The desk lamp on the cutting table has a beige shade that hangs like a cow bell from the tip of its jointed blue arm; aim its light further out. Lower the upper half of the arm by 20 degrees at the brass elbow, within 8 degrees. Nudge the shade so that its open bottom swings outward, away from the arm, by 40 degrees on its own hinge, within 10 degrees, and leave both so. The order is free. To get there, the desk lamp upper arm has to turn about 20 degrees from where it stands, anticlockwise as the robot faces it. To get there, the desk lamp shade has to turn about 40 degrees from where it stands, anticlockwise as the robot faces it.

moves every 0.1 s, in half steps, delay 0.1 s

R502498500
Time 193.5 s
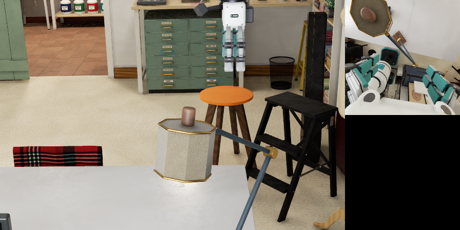C520 R534597599500600500505500600120e640539539

R495498490500494502500
R482496477498482504500
R474496466498472506500
R467496460496468506500
R465498456496466506500
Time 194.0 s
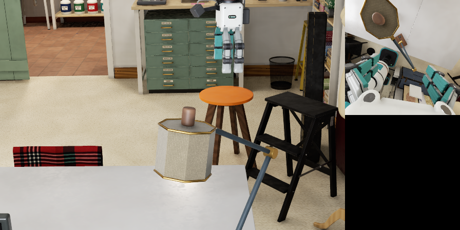C520 R530596594497600499489501599120e640539539

R465500458497464508500
R467502460497464508500
R470504464497464508500
R470506464497464508500
R472508466497464508500
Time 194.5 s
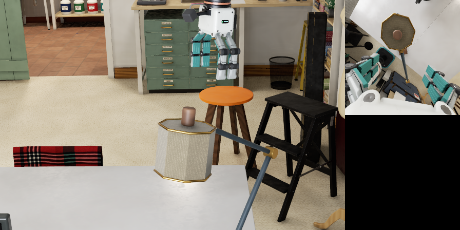C520 R519598583492599494456502590120e637539540

R474510466497466508500
R474512468497466508500
R478510473496468506500
R485508479496474506500
R491506487496484504500
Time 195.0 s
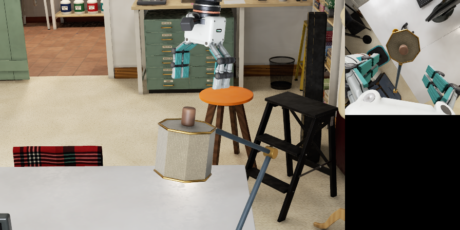C520 R512601575489599488429500571120e634539540

R500500494498494502500
hold
hold
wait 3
R504496502
hold
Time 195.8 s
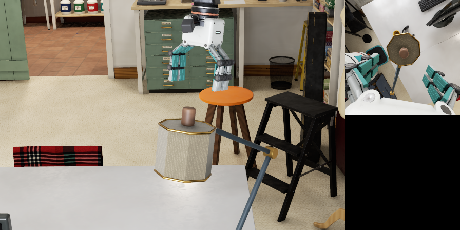C520 R511602573488598486426500567120e633539541

hold
R502502498500500500460
R491518487500500500460
R478538473500500500460
R476554472500500500460
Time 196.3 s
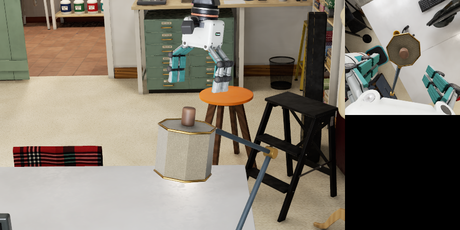C520 R510604572488598486426500567118e633539541

R482560477500500500460
R491548487500500502480
R498530494
R502514498
hold
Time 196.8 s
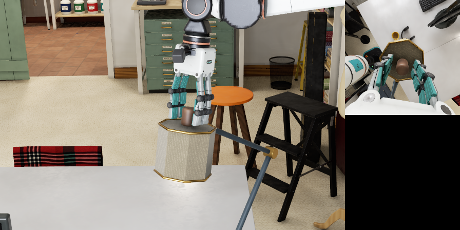C520 R505617567487598487426500567060e629540541

hold
R502496500500500500460
R502498500500500500460
R502498500500500500460
R502498502500500500471
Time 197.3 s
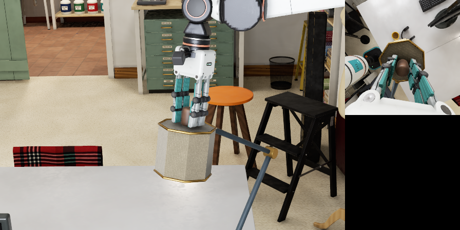C520 R505618567487598487426500567029e629540541

hold
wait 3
R502500500492500507500
R502504500485500513500
R500510498481500515500
R498518494481500517500
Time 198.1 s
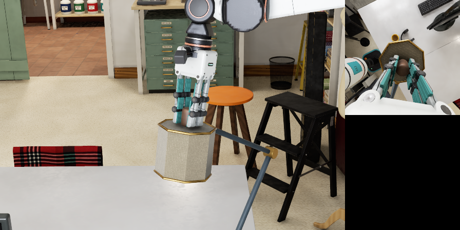C520 R505618567483597482426500567029e630540541

R495526492483500515500
R495530492485500513500
R495532492485500513500
R498530494485500513500
R498530494487500513500
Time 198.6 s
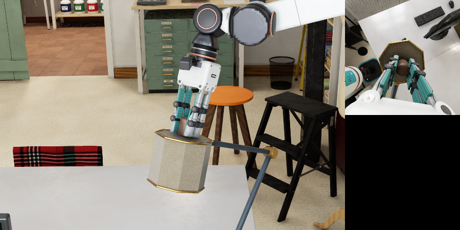C520 R503625565473592471426500567029e630540542

R498532496487500511500
R500532496487500511500
R500532498487500513500
R500534498487500511500
R502534500487500511500
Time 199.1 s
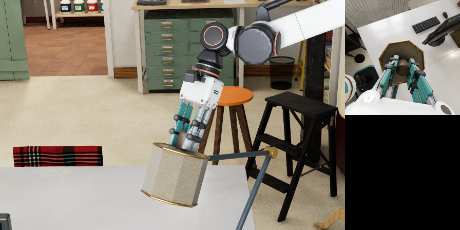C520 R502634564465585462426500567029e628540543

R502528500489500511500
R502520500491500509500
R502512500
hold
hold
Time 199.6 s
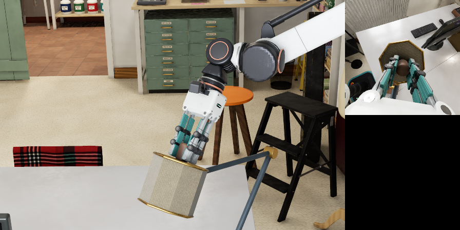C520 R502640564460580456426500567029e626541545

hold
R502498500500500500500
hold
hold
hold
R502498500500500500521
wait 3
R504496500
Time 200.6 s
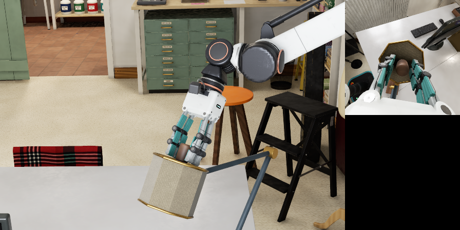C520 R502640564460581456426500567051e625541545

hold
R506488504498500502540
R515468513496500502540
R526444524498500502540
R534424534500500500536
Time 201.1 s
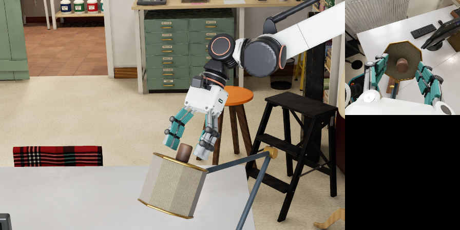C520 R504636566459579455426500567097e627540545

R537416538500500500500
R532422534
R526442524
R513470511
hold
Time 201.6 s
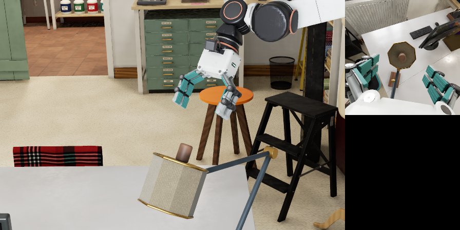C520 R512617574459580455426500567120e637539541

hold
hold
hold
hold
hold
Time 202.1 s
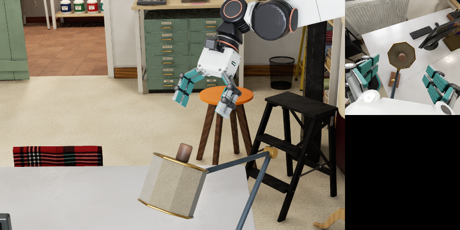C520 R512617574459579455426500567120e637539541

hold
hold
hold
hold
hold
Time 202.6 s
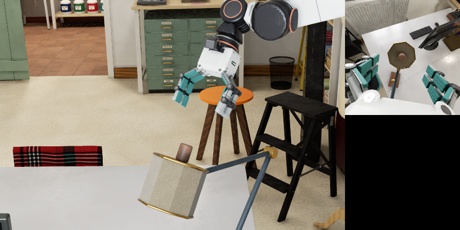C520 R512617574459579455426500567120e637539541

hold
hold
hold
hold
hold
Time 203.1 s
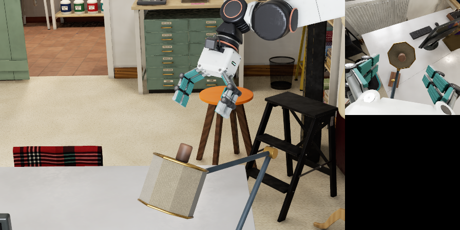C520 R512617574459579455426500567120e637539541

done
